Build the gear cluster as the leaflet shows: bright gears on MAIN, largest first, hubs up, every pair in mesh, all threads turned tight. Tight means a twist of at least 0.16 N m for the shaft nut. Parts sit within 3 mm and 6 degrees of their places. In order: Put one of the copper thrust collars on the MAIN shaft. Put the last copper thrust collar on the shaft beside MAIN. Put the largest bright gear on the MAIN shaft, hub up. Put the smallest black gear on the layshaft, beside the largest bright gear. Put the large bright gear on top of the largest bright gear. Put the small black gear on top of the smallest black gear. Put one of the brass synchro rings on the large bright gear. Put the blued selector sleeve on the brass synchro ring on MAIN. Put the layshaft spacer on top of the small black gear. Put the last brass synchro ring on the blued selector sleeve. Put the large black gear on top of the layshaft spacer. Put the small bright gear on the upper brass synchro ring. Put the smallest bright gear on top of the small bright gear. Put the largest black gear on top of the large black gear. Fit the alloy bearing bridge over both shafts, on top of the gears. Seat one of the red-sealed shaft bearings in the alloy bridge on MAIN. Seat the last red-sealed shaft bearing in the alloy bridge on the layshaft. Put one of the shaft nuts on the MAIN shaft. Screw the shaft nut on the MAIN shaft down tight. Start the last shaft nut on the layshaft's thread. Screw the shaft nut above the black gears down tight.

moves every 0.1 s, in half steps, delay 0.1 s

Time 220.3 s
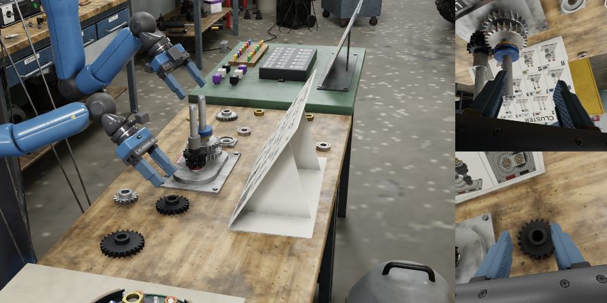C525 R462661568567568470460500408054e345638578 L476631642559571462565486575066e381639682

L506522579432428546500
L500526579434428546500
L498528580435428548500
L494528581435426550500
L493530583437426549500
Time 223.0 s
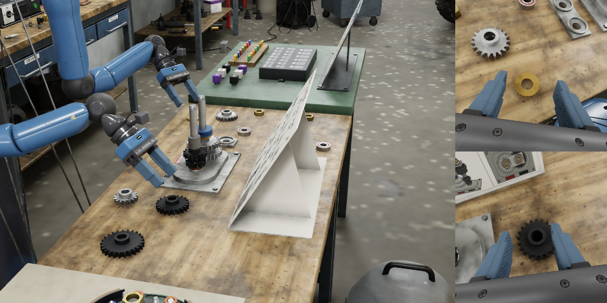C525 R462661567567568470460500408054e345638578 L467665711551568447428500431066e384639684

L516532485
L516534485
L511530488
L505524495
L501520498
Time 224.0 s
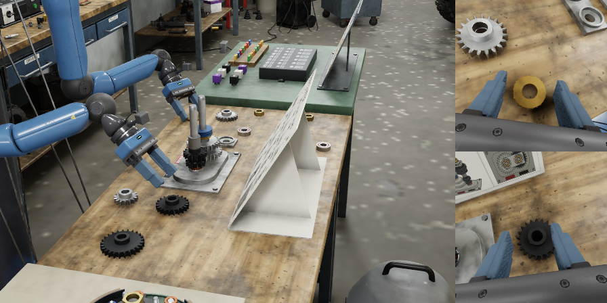C525 R462661567567568470460500408054e345638578 L471677707551568447428500431062e383639683

L500498500500500500460
L500498500500500500490
L500498500500500500490
L500496500500500500490
L500480494
L503460480500502500500
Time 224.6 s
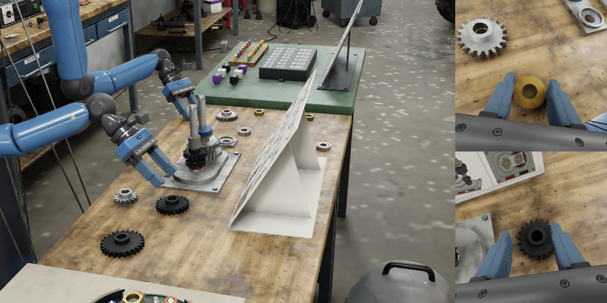C525 R462661568567568470460500408054e345638578 L471676707551568447428499431045e383639683

L507444450500504500500
L510436420500504500500
L512428403500504500500
L514422398499504498500
L514420398498504499500
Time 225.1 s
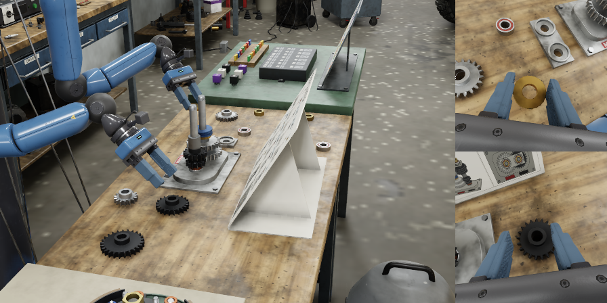C525 R462661567567568470460500408054e345638578 L474659689549569446426500433045e379639680

L514418398498504501500
L513416401498504501500
L515416400498504499500
R500500500 L515416400499504498500
L516418398500504500500
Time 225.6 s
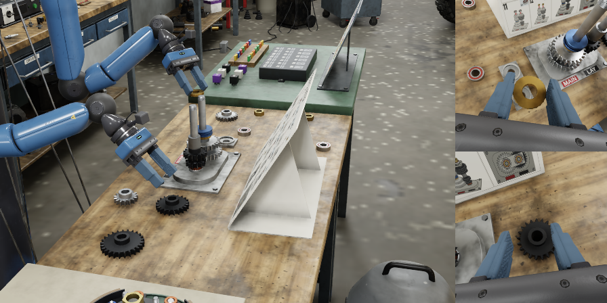C525 R462661568567568470460500408054e345638578 L478637661547569445424500435045e382639682

L517426391498506501500
L516438387
L516458387499504498500
L513478394499504498500
L511494416498504501500
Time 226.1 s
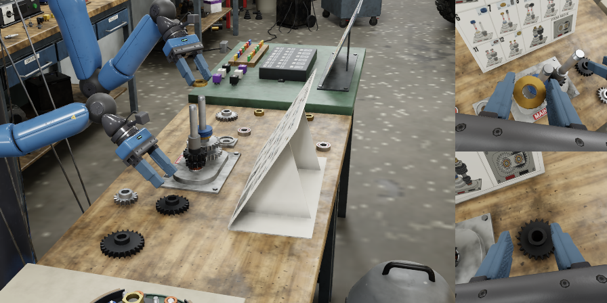C525 R462661568567568470460500408054e345638578 L482621628545568443421500438045e401637677

L507504444
L505504474
L502502493
hold
hold
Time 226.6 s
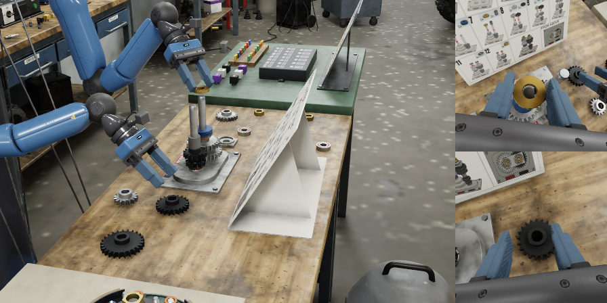C525 R462661568567568470460500408054e345638578 L483622620544568442421499439045e402636675

R507510494 L501504498
R515524487 L501510498
R518532484 L501514498
R517534487 L500516500
R510530493 L498516501
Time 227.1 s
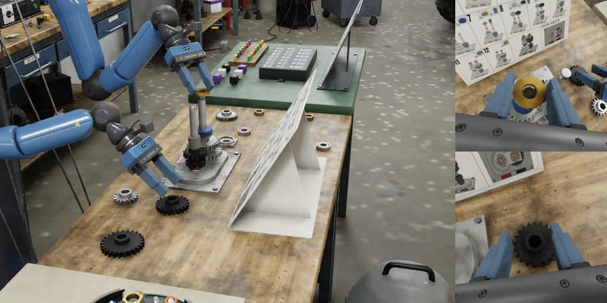C525 R465667565567568470460500408054e347639578 L483624620544568442421499439045e401636675

R505524496 L499518502
R501518498 L499522502
R500514500500500500460 L499526502502500499500
R500508500500500500460 L499532502
R501502502500500500460 L501538502
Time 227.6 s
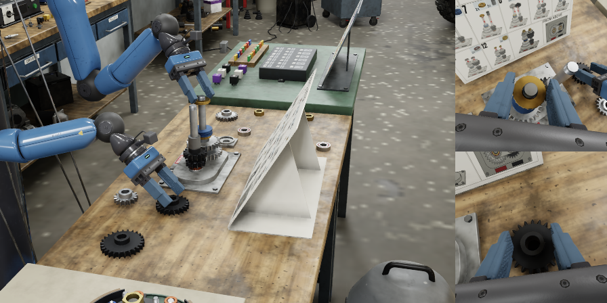C525 R467673564567568471460500408054e348639578 L483630620544568442420500439045e397637676

R500500500500500500460 L499548502
R500498500500500500463 L499556502
L499554502
L499544502
L499534502
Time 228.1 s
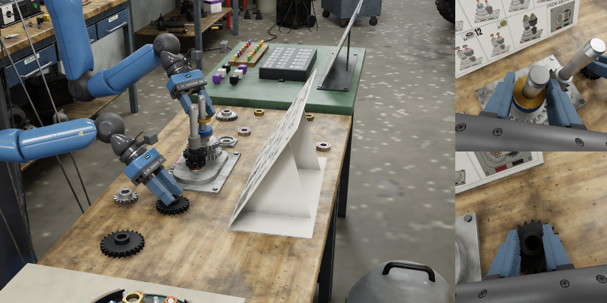C525 R467673564567568471460500408033e348639578 L483644620544568442420500439045e390638679

R500494500 L499522502500500500513
R501476502 L499510502
R502450506500502500500 L499502502
R506422519499504498500
R508398535499504498500
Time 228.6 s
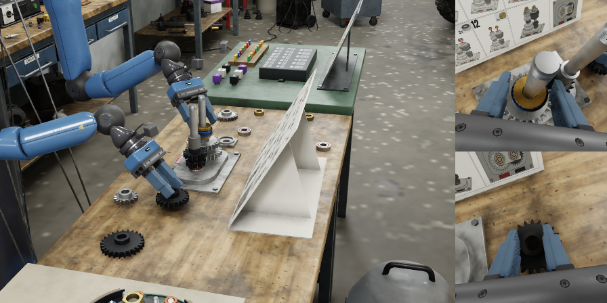C525 R467666565566569470459500409033e349639578 L483648620544568442420500439058e388639680

R509384547500504500500
R509380554 L499496502
R506380557499502498500 L489484513
R504382559 L480472533500496500496
R506384565499498498500 L479472566500484500500
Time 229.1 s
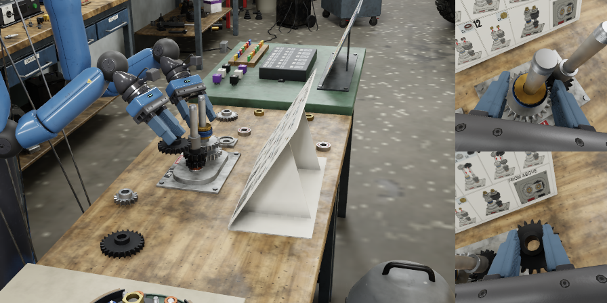C525 R469632580565568468456500410033e367638582 L481645624545568442421500438058e386639681

R511394574500494500500 L483482599500474500500
R524426585500494500500 L495502620500470500500
R536462590499494498500 L510522628500472500500
R535490573 L519534630502474499500
R528504548 L524538628502476499500
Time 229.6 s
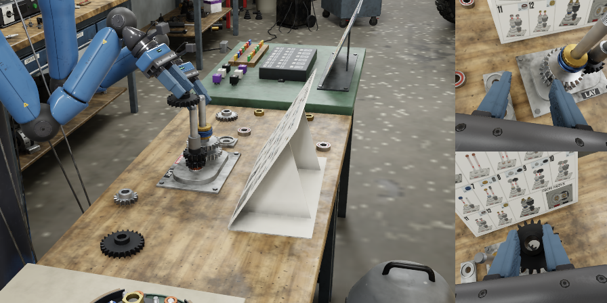C525 R475617599567568470460499408033e383632592 L480646652557568453437499422054e375639683

R515506523 L526540628502476499500
L527538630500474500500
R498496499500498500500 L529536629500474500500
L531534629502476499500
L530530625502476499500
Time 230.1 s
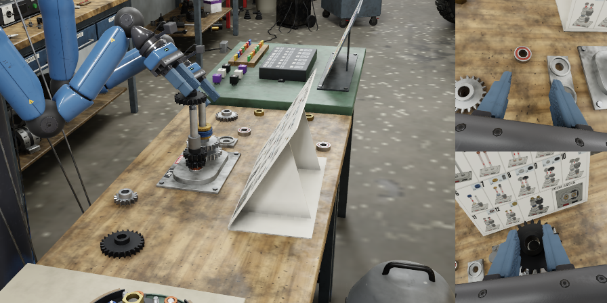C525 R478618603567568471461499408033e385631594 L488656687566568467456499410054e376639680

L528526613502476499500
L521520588502480501500
L513512561502486501500
L507506531
L503500510
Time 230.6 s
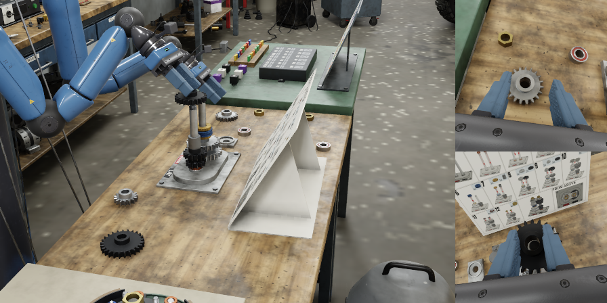C525 R478618604567568471461499408033e385631594 L493662710570569479472500404054e384639683

hold
hold
R502502499 L510510497
R504508501 L519522494
R502512501 L523530493
R500512500 L521534494
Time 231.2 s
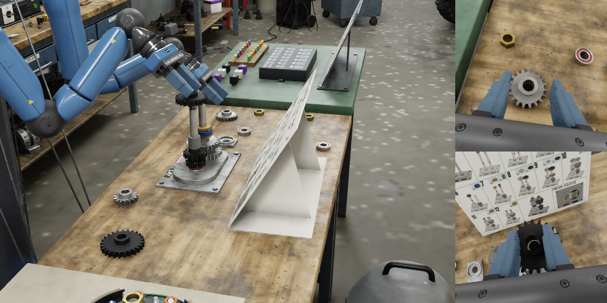C525 R479619604567568471461500408033e385631594 L496664710570569480472500404054e386639684

R498514501 L515530496
R498514501 L508524498
R496518501 L502518499
R496522501 L500514500499500498460
R496528501 L500508500499500498460
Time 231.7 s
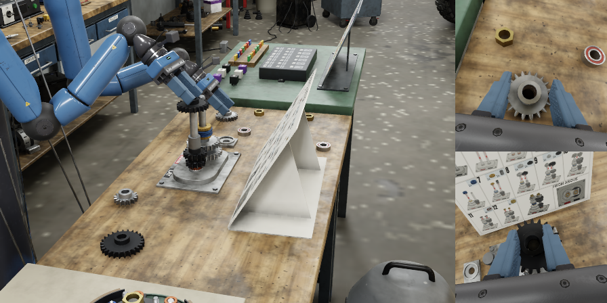C525 R479624603567568471461500408033e382632593 L500672709570569480472500404054e388639685

R496532501 L498500501500500500460
R494542502 L498498501
R494548502 L498498501500500500462
R495548504
R495540504
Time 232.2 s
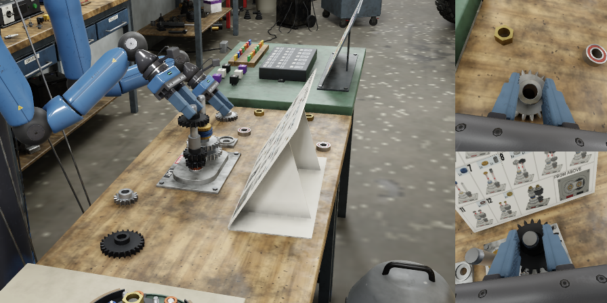C525 R479635603568568471461500408033e377635590 L500673709570568480472500404033e387639685

R494528502
R496520501502500501515 L500496500
R496512501 L498480494500506500500
R496502501500500500500 L494458481500514500500
L488438451500520500500
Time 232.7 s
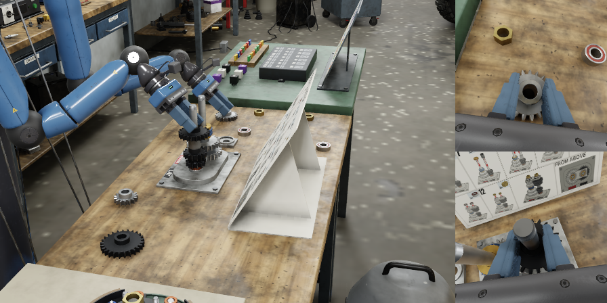C525 R479642603567568471461500408033e374636589 L500672708570569478470500405033e388639685

L481428420499526498500
L478422402499528498500
R498496501 L478418394500526500500
R487486506 L478416394498524501500
R472476510500502500500 L477416396498522499500
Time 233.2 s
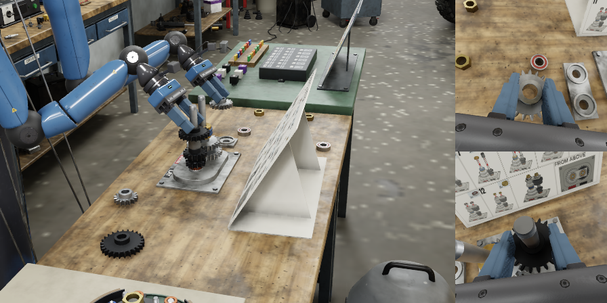C525 R479642604567568471461500408048e374636589 L495653688563569464450501414033e387639684

R448468513502506506500 L477414398499522498500
R427470513505514511506 L477412396500524500500
R412502492505520511500 L478414394498526501500
R408538468505526511500 L479418392498526499500
R414556448504526507500 L480424387499528498500
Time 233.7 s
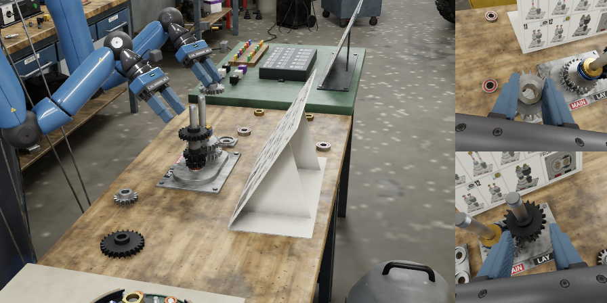C525 R463637606561573467453500412054e370636589 L489631660553569451432500426033e394638683

R422562437502524501500 L479432383499530498500
R428562429497522497500 L479454383498532501500
R432558428495520495500 L483476388498532501500
R439552434494518493500 L488494414498526499500
R446544443493514491500 L492504442498518499500
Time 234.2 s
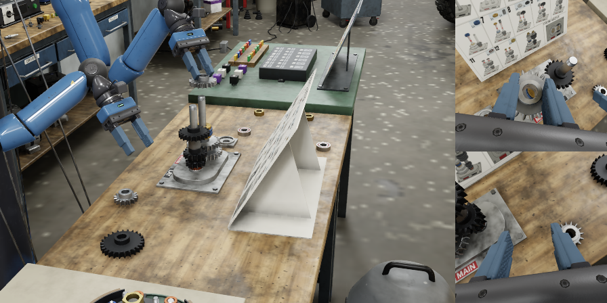C525 R442653588552573455435500424054e348639576 L484617629538569438415500448033e408635677

R459534458494512493500 L496502472
R471522473495508497500 L498498492500502500500
R486512487498504499500
hold
hold
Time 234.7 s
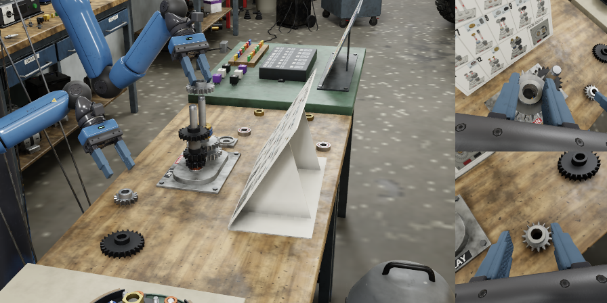C525 R432661578551568448428501431054e336637568 L482618621533568435411500455033e409634674

hold
R505510490500504500500 L501502496
R509522481500506500500 L500508492
R512530478500506500500 L500512494
R511534480498506501500 L499514498
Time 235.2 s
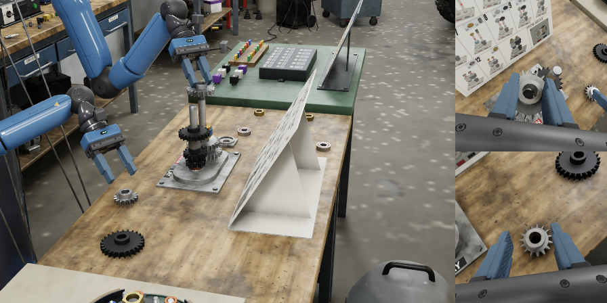C525 R434665575549568446426500433054e336637569 L483619620533568435411500455033e408634674

R509532487 L498514501
R505524495500502500500 L499514502
R501518498 L499516502
R499514498500500500460 L499520502
R500508500500500500460 L499526502
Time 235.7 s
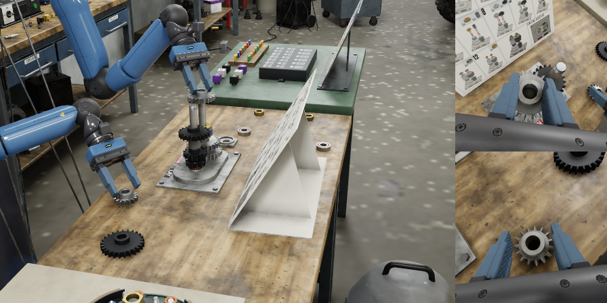C525 R436672573547568444424500435054e336637570 L483624620533568434411500455033e405635675

R500500500500500500460 L499534502
R500498500500500500460 L499540502
R498498501500500500466 L499544502
L499538502
L499530502
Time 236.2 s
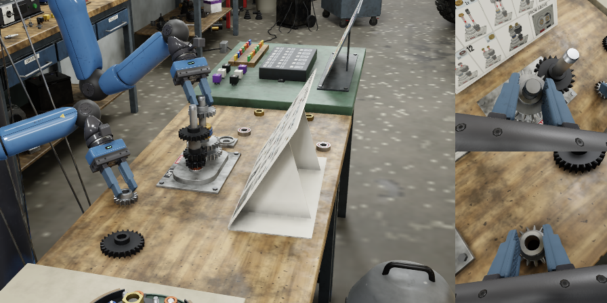C525 R436673573547568444424500435033e336637570 L483635620533568434411500455033e399637677

L499522502
L499518502
L499516502
L499514502
L499508502
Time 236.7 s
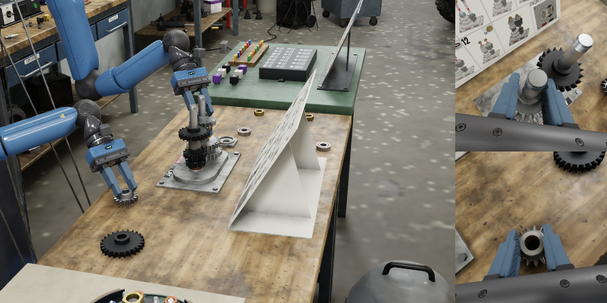C525 R436673573547568444424500435033e336637570 L483642620533568435411500455033e395638678

hold
hold
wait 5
R501474504500496500500 L498498501500500500515
R504448507500490500500 L500498500
R516424520500478500500
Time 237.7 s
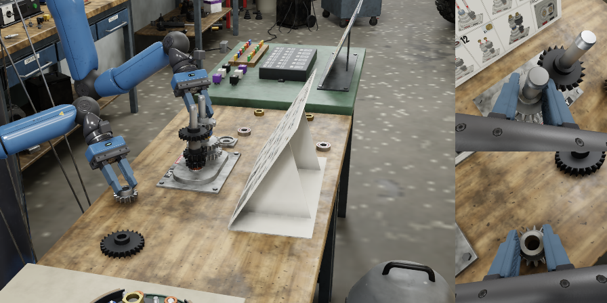C525 R436669573549568446426500433033e336637570 L483642620533568435411500455033e395638678

R533406536500468500500
R550396552500466500500
R559398560499468498500 L499498502
R560398564499470498500 L493488512
R558396565500470500500 L487478527
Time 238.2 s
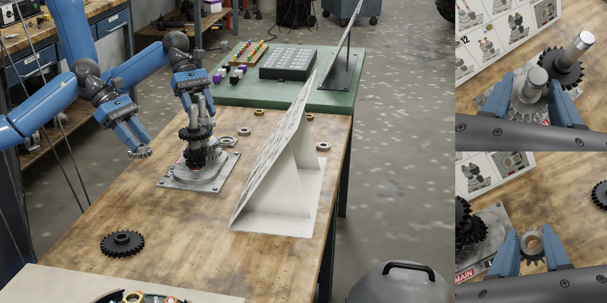C525 R448644585562568461447500415033e345638575 L483642620533568435411500455048e395638678

R559396566500472500500 L481480549495488497500
R561402568499472498500 L476494569490476495526
R570418576499472498500 L484524584490464493500
R578436584500472500500 L501554591490454493500
R582466583500476500500 L518572591491444492500
